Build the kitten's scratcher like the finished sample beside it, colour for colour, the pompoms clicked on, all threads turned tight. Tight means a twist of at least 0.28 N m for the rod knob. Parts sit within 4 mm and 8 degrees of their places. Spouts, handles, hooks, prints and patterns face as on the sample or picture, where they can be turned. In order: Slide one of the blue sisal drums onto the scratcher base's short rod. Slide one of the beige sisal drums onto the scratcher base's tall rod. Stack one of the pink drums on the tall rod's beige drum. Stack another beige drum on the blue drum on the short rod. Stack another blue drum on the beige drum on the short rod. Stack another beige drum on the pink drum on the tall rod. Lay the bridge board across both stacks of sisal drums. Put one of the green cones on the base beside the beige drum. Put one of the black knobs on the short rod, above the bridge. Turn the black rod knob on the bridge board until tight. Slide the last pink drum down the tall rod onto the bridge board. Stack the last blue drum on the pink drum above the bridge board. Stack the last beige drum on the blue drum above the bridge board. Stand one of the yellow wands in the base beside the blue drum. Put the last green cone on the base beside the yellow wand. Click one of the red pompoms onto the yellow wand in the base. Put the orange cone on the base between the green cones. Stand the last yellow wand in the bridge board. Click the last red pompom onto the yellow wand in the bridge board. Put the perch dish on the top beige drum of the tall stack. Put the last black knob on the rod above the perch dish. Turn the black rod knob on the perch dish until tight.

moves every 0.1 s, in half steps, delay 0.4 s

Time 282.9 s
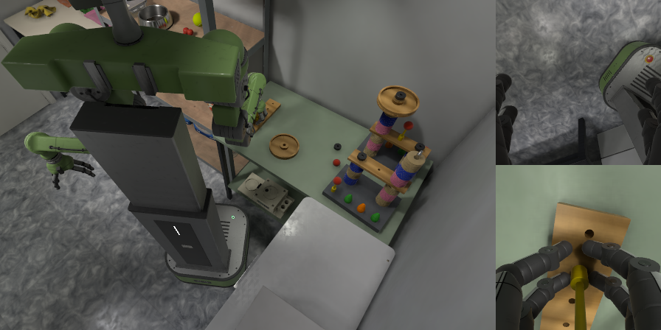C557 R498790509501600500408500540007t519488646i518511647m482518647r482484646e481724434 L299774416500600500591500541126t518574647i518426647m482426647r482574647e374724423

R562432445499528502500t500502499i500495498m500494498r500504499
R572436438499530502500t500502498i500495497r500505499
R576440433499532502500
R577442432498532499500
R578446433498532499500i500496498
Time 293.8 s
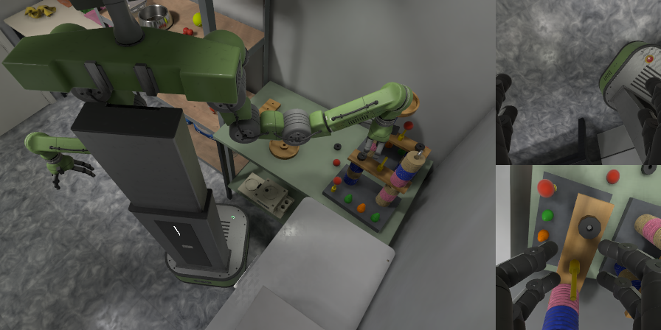C557 R601725416506600497540500592039t519473647i518527647m482527647r482472647e530692414 L299774415500600500591500541126t518574647i518426647m482426647r482574647e374724423

R471578570488500474500
R492586564488500474500
R511592552489500472500
R524598536489500472500
R527602523489500470500
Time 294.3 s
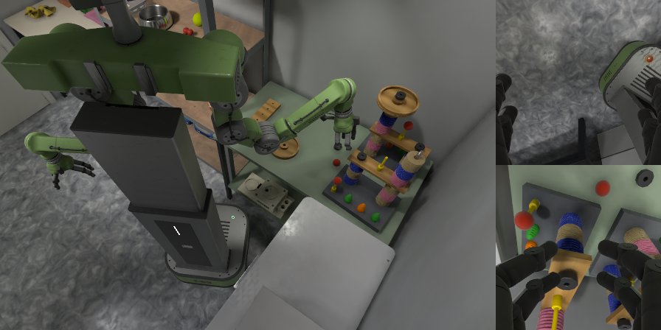C557 R586739434530594486540500592039t519473647i518527647m482527647r482472647e505716421 L299774415500600500591500541126t518574647i518426647m482426647r482574647e375724423

R527604515489498470500
R519602508489498472500
R513594503490500475500
R506578502493500481500
R503556500495498485500
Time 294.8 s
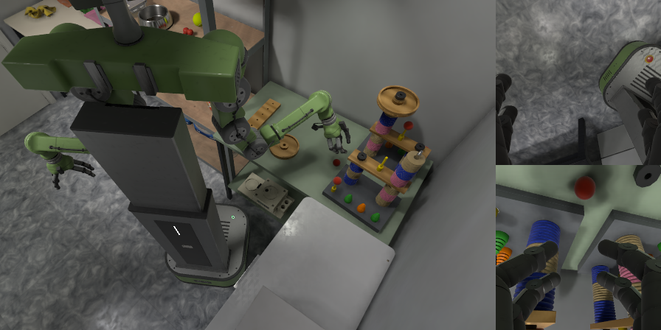C557 R591763444552582476541501591039t519473647i518527647m482527647r482472647e493725422 L299774416500600500591500541126t518574647i518426647m482426647r482574647e374724423

R500530497
hold
R500500497501500498500
hold
hold
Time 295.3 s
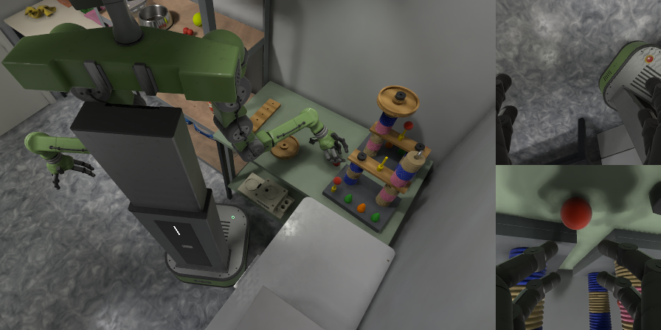C557 R593782446565570471540501592039t519473647i518527647m482527647r482472647e489727421 L299774416500600500591500541126t518574647i518426647m482426647r482574647e374724423

hold
Re506486502
R501500498
R503500497
hold
Re506486502
Re506486502
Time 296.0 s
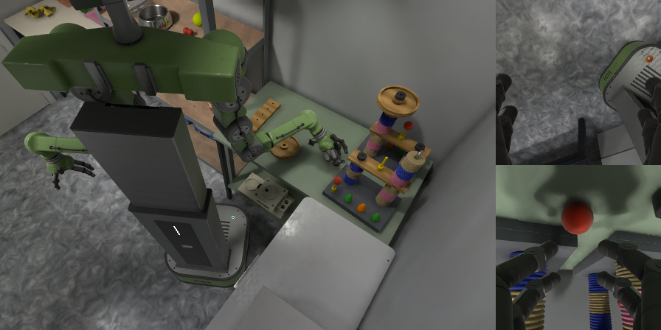C557 R593783445566570471540500592039t519473647i518527647m482527647r482472647e489727421 L299774415500600500591500541126t518574647i518426647m482426647r482574647e374724423

Re506486502
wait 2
R500514500
R500530500
R498536499
R498530499
R500518500
R500506500
